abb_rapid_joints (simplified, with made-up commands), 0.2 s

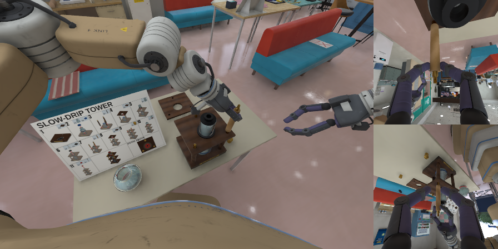R joints 129 76 -118 119 -60 27 -19, 358 -304 300, 18 55 -82, -95 32 0, 19, tips 0 -18 146, 0 18 147. L joints 102 3 -96 95 -41 -5 21, 396 -139 306, 20 -68 -71, 96 29 -1, 15, tips 0 15 145, 0 -17 146. Torso joints 495. Base. Head 4 54. Camera 95 2 634, 58 4 -81, 7 -100 0
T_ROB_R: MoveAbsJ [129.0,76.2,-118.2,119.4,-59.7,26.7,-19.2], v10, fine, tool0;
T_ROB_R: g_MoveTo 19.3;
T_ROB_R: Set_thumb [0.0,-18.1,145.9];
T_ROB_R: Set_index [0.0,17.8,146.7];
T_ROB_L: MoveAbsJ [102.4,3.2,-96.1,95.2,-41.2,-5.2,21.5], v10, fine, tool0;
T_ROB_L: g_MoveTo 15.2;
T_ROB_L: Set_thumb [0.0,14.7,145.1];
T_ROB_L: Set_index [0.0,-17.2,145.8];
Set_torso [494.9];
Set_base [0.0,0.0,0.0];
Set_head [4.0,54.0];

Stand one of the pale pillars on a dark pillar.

T_ROB_R: g_MoveTo 19.2;
T_ROB_R: Set_index [0.0,17.3,146.7];
T_ROB_L: MoveAbsJ [101.9,3.1,-96.3,95.3,-40.9,-5.8,21.3], v30, fine, tool0;
T_ROB_L: g_MoveTo 0.6;
T_ROB_L: Set_thumb [0.0,-5.3,135.2];
T_ROB_L: Set_index [0.0,13.6,130.0];
Set_base [-0.1,0.2,0.0];
